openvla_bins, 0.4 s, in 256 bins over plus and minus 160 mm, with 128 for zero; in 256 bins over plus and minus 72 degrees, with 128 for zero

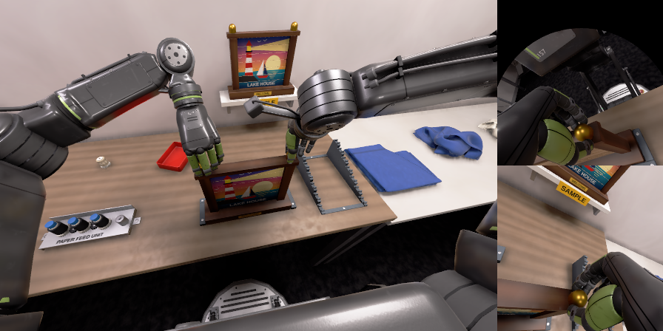R 110 -30 438, 0 67 74, 21 -72 66, 20, tips 14 29 124, 21 62 126, 4 64 125, -12 55 122, -28 57 109. L -118 1 408, 1 67 74, -36 -69 62, 20, tips 15 -29 125, 21 -65 126, 4 -63 126, -13 -58 122, -27 -60 110. Base. Camera 553, 0 -67 -74

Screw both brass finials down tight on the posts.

128 129 128 128 99 95 85 129 125 128 128 135 127 128 132 128 128 139 128 128 138 128 128 128 128 128 97 95 76 128 131 128 128 125 128 128 124 128 128 119 128 128 119 128 128 128 128
